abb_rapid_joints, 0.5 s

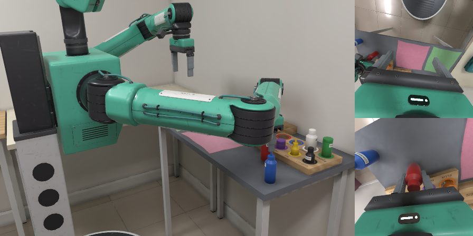R joints 85 54 -89 98 -94 88 -126, 605 -324 66, 0 0 -100, 17 99 0, 41. L joints 112 13 -79 104 -65 99 -84, 422 -48 317, 0 0 -100, 0 100 0, 110. Torso joints 532. Base. Camera -132 -1101 546, 42 85 -33, 89 -46 -5
T_ROB_R: MoveAbsJ [85.2,54.2,-88.6,98.0,-93.7,87.9,-126.4], vmax, fine, tool0;
T_ROB_R: g_MoveTo 41.0;
T_ROB_L: MoveAbsJ [111.9,12.6,-79.4,104.4,-65.3,98.7,-84.2], vmax, fine, tool0;
T_ROB_L: g_MoveTo 110.0;
Set_torso [532.4];
Set_base [0.0,0.0,0.0];

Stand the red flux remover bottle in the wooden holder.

T_ROB_R: MoveAbsJ [90.7,43.2,-87.6,83.8,-90.3,92.9,-129.7], vmax, fine, tool0;
T_ROB_R: g_MoveTo 29.8;
T_ROB_L: MoveAbsJ [112.0,12.6,-79.4,104.4,-65.2,98.8,-84.3], vmax, fine, tool0;
Set_torso [531.4];
Set_base [0.2,-0.1,0.0];
